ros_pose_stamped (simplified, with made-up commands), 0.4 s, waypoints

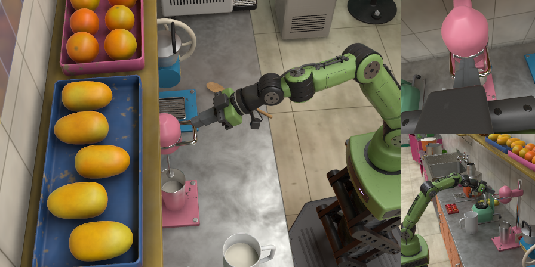R 633 -47 1325, 85 -12 -51, -14 -99 0, 0. Camera 771 798 2478, -10 -57 -82, -98 21 -3
pose: {position: {x: 0.6334, y: -0.0471, z: 1.3251}, orientation: {x: 0.866, y: -0.059, z: 0.496, w: 0.035}}
gripper: {position: 0.0000}

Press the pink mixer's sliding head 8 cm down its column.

pose: {position: {x: 0.6389, y: -0.0467, z: 1.3186}, orientation: {x: 0.859, y: -0.060, z: 0.506, w: 0.037}}
gripper: {position: 0.0010}
